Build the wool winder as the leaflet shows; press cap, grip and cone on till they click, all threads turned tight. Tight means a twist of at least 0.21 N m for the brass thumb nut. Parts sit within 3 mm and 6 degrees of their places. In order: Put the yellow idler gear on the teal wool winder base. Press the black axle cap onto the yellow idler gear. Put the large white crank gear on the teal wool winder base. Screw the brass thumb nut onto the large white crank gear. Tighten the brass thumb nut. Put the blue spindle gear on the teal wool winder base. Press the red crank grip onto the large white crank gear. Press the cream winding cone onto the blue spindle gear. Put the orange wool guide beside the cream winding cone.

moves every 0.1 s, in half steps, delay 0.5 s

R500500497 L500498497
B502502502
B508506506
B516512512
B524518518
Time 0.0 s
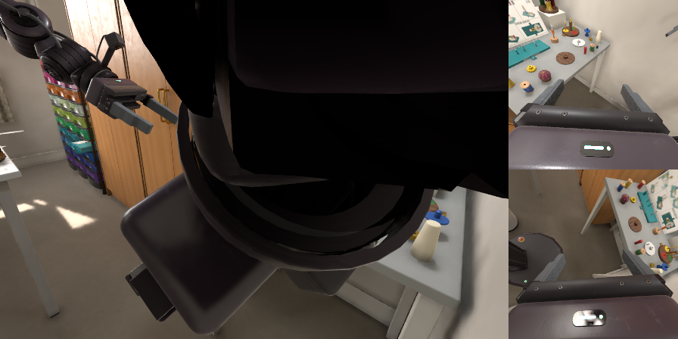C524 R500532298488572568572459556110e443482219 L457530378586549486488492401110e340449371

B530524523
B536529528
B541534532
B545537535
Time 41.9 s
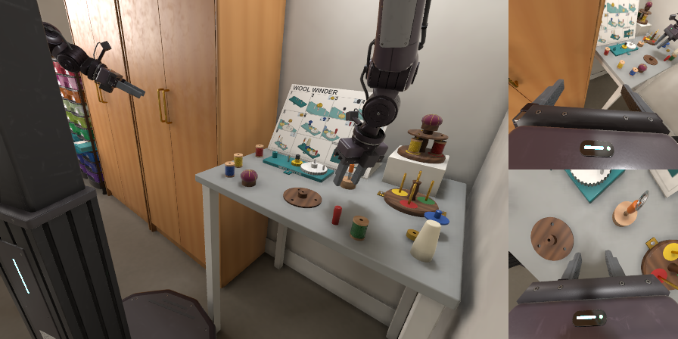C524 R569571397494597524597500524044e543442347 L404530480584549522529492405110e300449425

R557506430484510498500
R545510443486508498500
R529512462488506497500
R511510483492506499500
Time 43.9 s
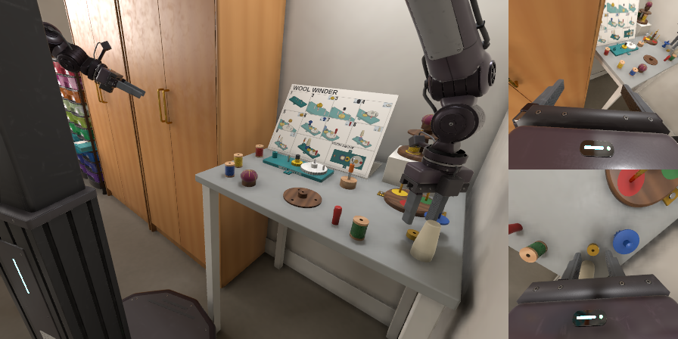C524 R594574365500600500600500510044e542451352 L404530480584549522529492405110e300449425

R497524492
R496534494
R497538497
R498530499
R500516500
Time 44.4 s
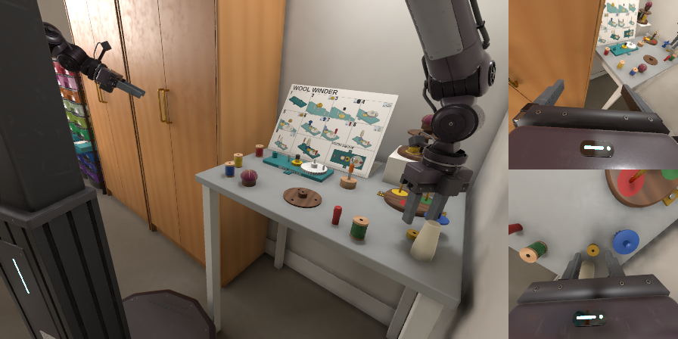C524 R594575364500600500600500510044e541453353 L404530480584549522529492405110e300449425

R500506500
hold
hold
R496498498500500500460
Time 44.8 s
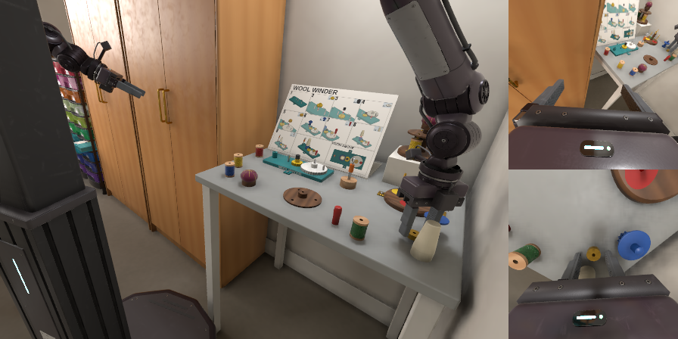C524 R594582364499600500600501510044e539460358 L404530480584549522529492405110e300449425

R496498498500500500460
R498498499500500500460
R498496499
R497496501501500498461
hold
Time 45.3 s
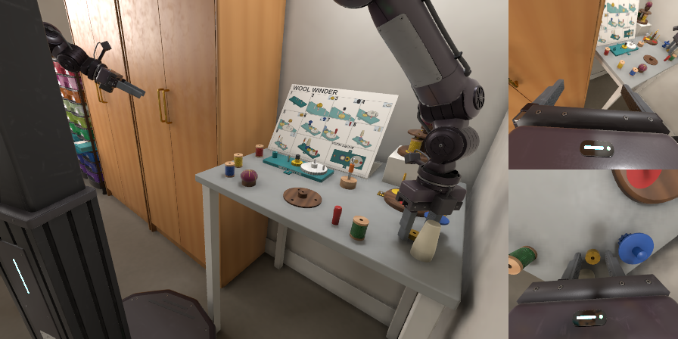C524 R594584364500600500600500510044e538464362 L404530480584549522529492405110e300449425

hold
hold
R498498499
hold
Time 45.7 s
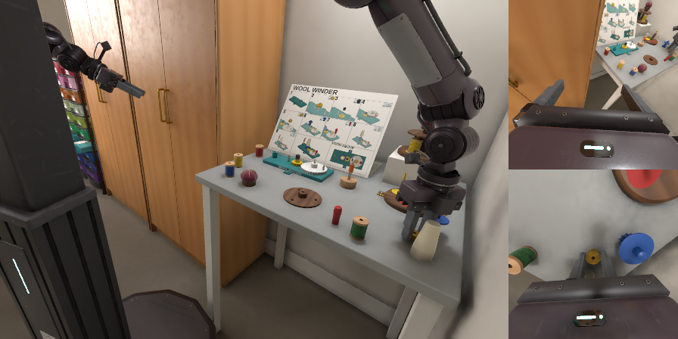C524 R594584364499600500600500510026e538464362 L404530480584549522529492405110e300449425

hold
hold
hold
R498486499
R496474500e517460468
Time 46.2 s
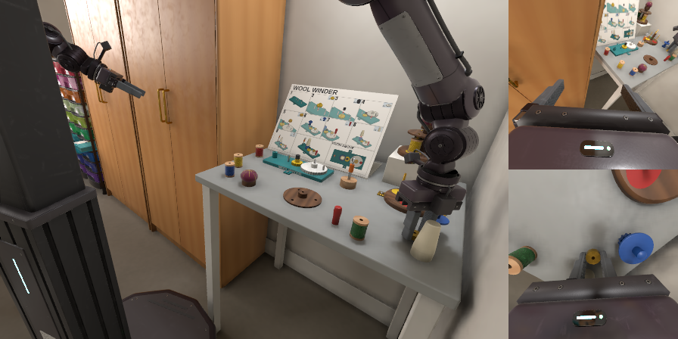C524 R594584364500600500600500510026e538463361 L404530480584549522529492405110e300449425

R485470511500496500500
R471472529500492500500
R455478551500492500500
R443484570500492500500
R439488581500492500500
R443488585499490502500
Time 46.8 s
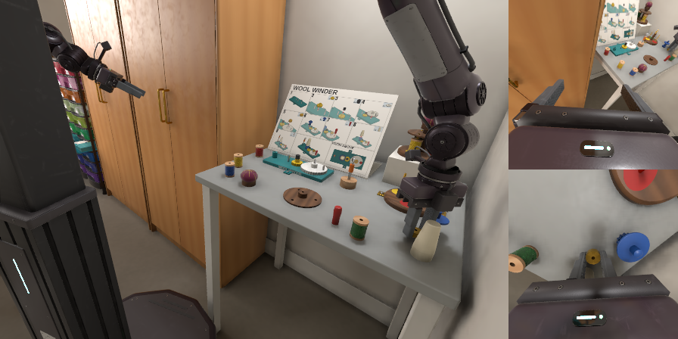C524 R594581364500600500600500510026e540459357 L405530480584549522529492405110e300449425

R446490588501490503500
R450490590502490501500
R452490590500490500500
R455488592500492500500
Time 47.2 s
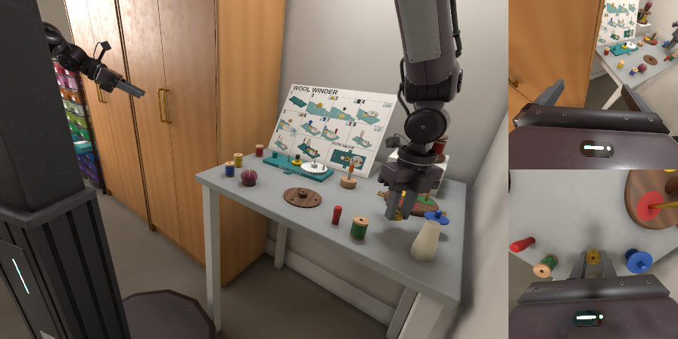C524 R585577375500600500599500516026e543449352 L404530480584549522529492405110e300449425

R459486594500492500500
R463486595500492500500
R466484594500494500500
R469480595500496500500
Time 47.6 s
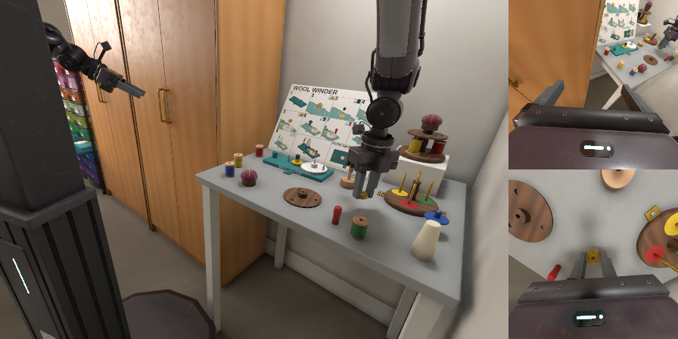C524 R574575395500600500597500523026e543450355 L404530480584549522529492405110e300449425

R474478595500496500500
R475480591501496498500
R479486582501496498500
R484492565500496500500
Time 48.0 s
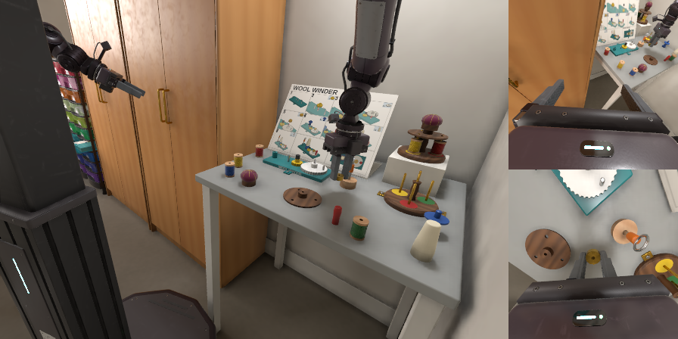C524 R565573416500600500596500529026e542456363 L404530480584549522529492405110e300448425

R488500540
R492506518500498500500
hold
R501500498
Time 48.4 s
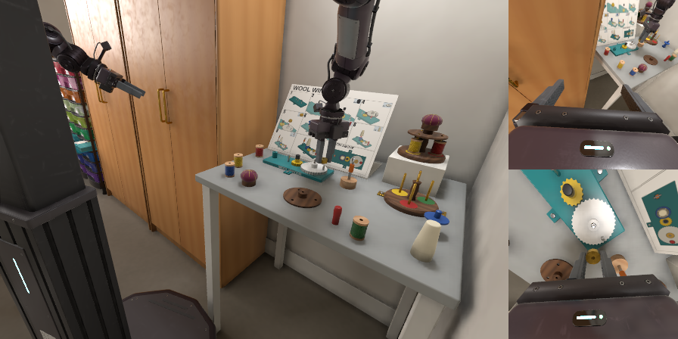C524 R558568440500600500594500533026e539463379 L404530480584549522529492405110e300448425

hold
hold
hold
hold
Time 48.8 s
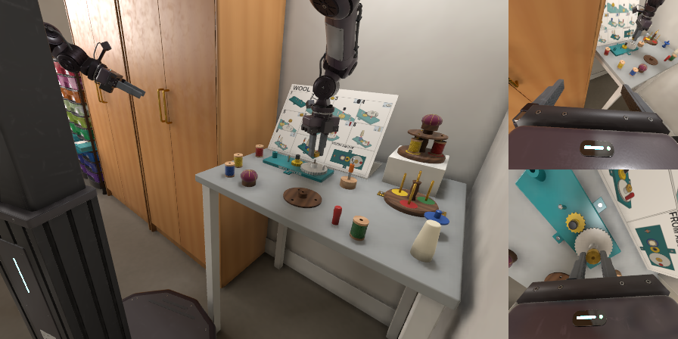C524 R556569448500600499594500535026e537465385 L404530480584549522529492405110e299448425

hold
R499500497
hold
hold
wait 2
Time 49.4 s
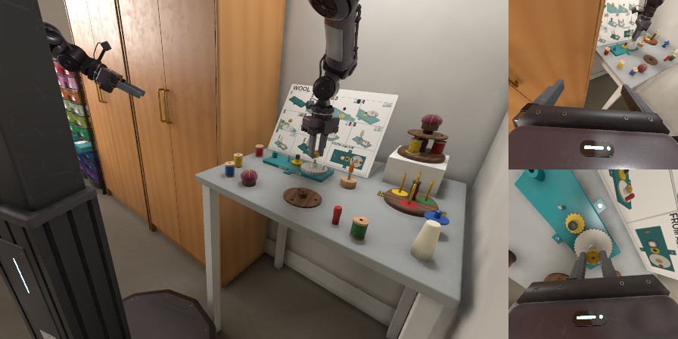C524 R557569448500600500594500535026e537465385 L404530480584549522529492405110e300448425

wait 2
R500498496
R500500496
R500502496
R499506497
R499510497
R499512497
R498512499
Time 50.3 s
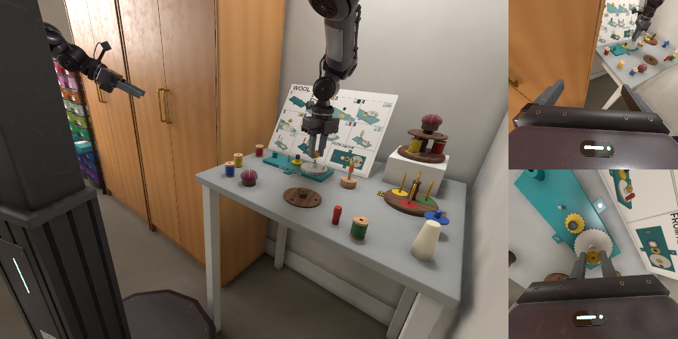C524 R557569448500600500594500535026e537465385 L404530480584549522529492405110e300448425

R498510499
hold
hold
R499498497
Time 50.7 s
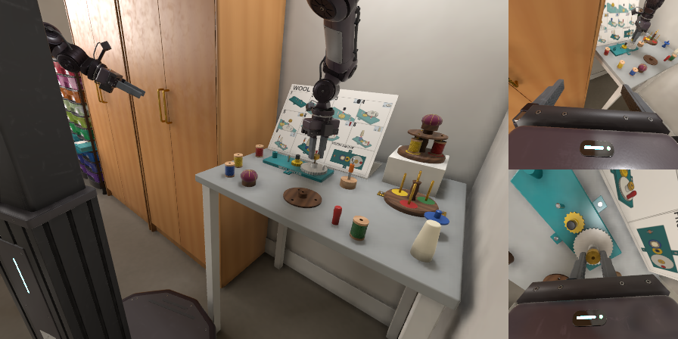C524 R557572447500600500594500535026e536466386 L404530480584549522529492405110e300448425

hold
R499498497502500501504
hold
R499498497502506501500
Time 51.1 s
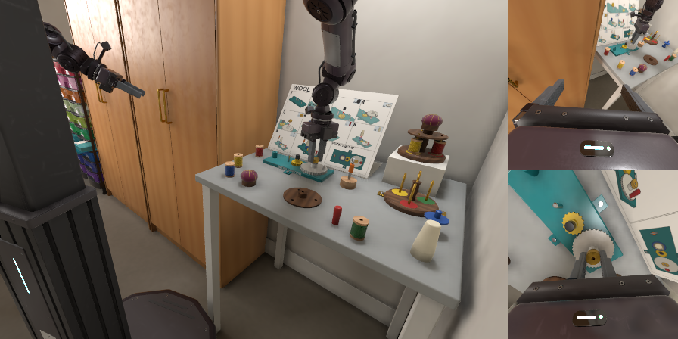C524 R557574447500600500594500535025e535466387 L404530480584549522529492405110e300448425

R499498497502542501500
R499498497500582500500
R499498497500598500500
R501498498500600500500
R501498498500600500500e483524499
R501498498500602500500
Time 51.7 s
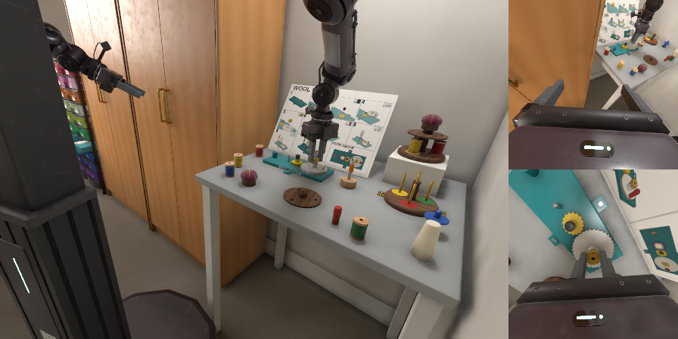C524 R557574447500600500594500533025e535466386 L404530480584549522529492405110e299448425

R501498498500602500500
R501498498500602500500
R501498498500600500500
R501498498500600500500
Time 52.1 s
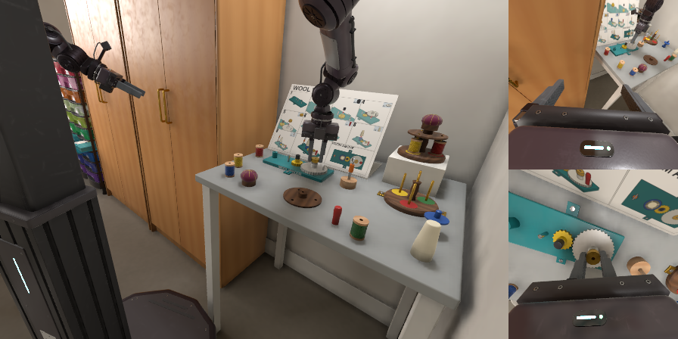C524 R557574447500600500590500456025e532471384 L404530480584549522529492405110e299448425

R501498498500602500500
R501498498502602501500
R501498498502600501500e473524502
R501498498499600502500
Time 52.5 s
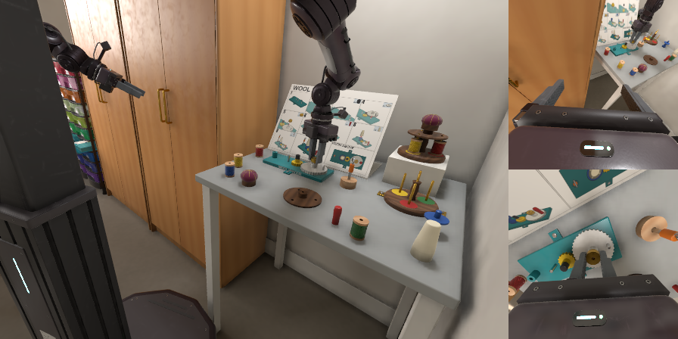C524 R557574447500600500533500406025e529475383 L404530480584549522529492405110e299448425

R501498498500602500500
R501498498500600500500
R501498498500600500500
R501498498500602500500
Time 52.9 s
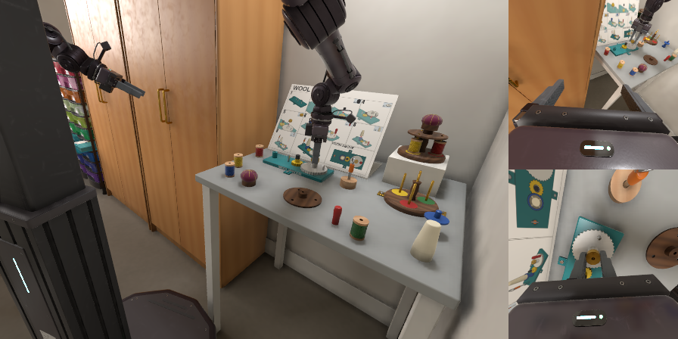C524 R557574447500600500457500410025e524480382 L404530480584549522529492405110e299448425

R501498498500600500500
R501498498500600500500
R501498498502600501500
R501498498502600501500
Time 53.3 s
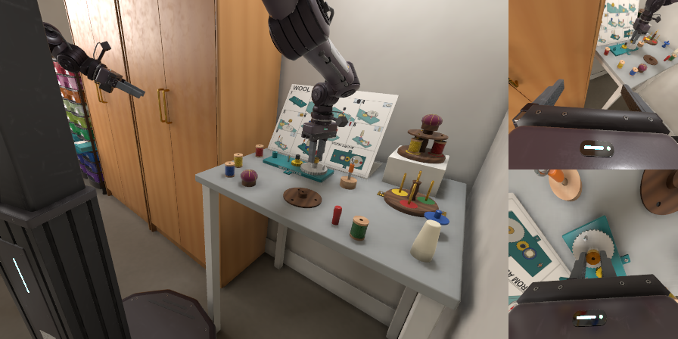C524 R557574447500600500410500457025e520483382 L404530480584549522529492405110e300448425

R501498498499600502500
R501498498501600503500
R501498498502600501500
R501498498500600500500
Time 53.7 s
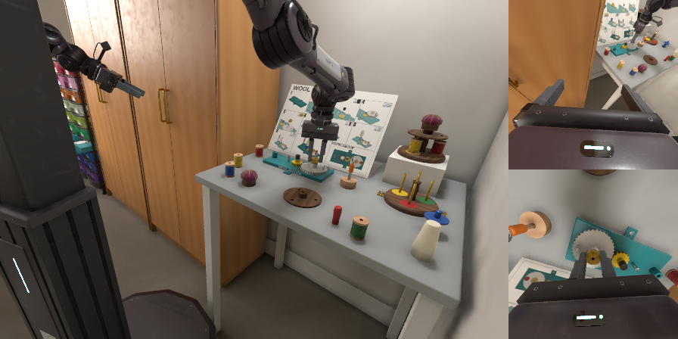C524 R557574447500600500409500542025e510489382 L404530480584549522529492405110e300448425

R501498498500600500500
R501498498502600501500
R501498498500600500500
R501498498500600500500
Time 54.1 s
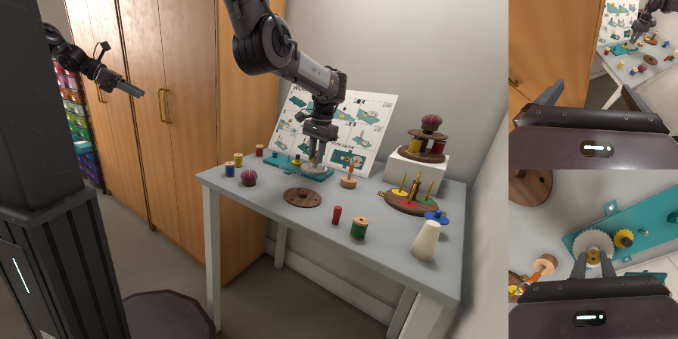C524 R557574447500600500456500590025e504492383 L404530480584549522529492405110e300448425

R501498498502600501500
R501498498500600500500
R501498498500600500500
R501498498502592501500e492498518
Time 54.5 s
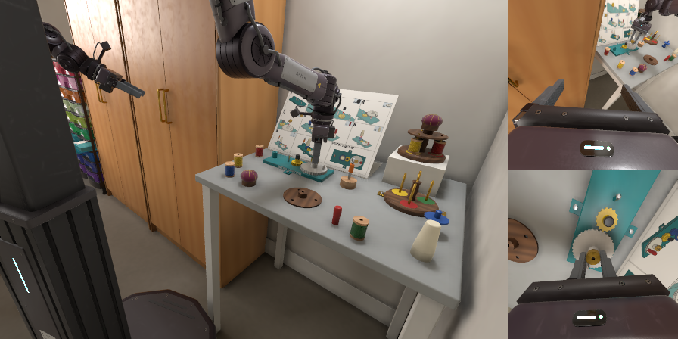C524 R557574447500600500532500595025e496495386 L404530480584549522529492405110e300448425

R501498498500556500500
R501498498500518500500
hold
hold
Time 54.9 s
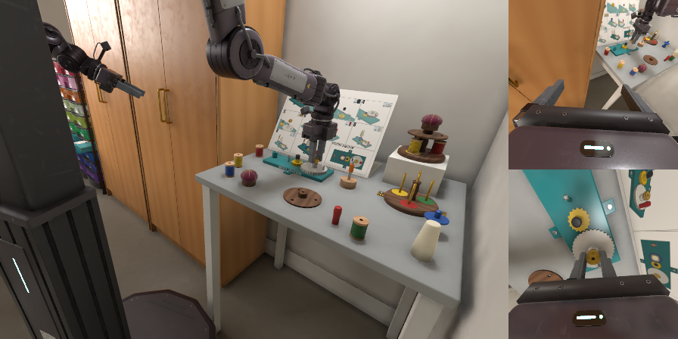C524 R557574447500600500590500544025e491495389 L404530480584549522529492405110e300448425

R501498498500500500512
hold
hold
hold
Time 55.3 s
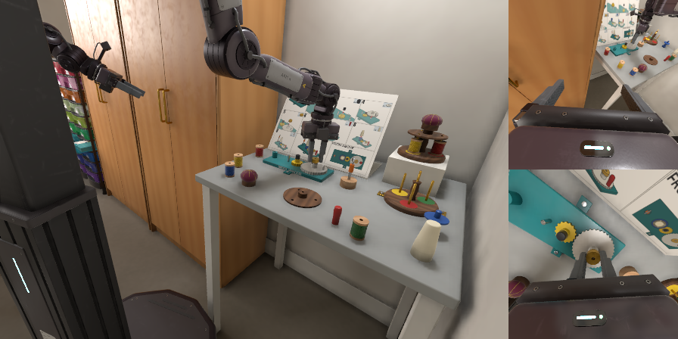C524 R557574447500600500600500501025e490495392 L404530480584549522529492405110e300448425

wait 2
R500500496500492500500
R498500495500476500500
R498500495500450500500
R500498496500420500500
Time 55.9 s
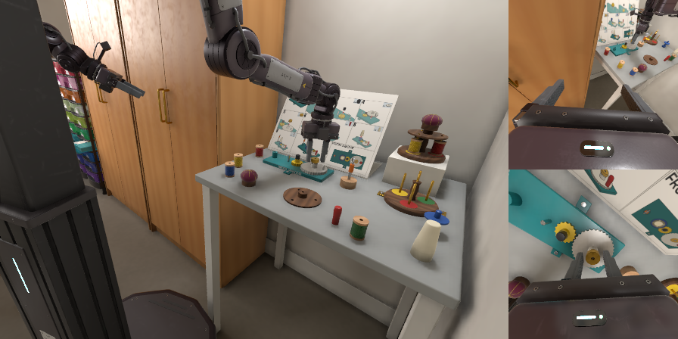C524 R557574448500600500600500501037e490495392 L404530480584549522529492405110e300448425

R502498496500402500500
R501500498502396501500
R501500498502396501500
R499500497500396500500
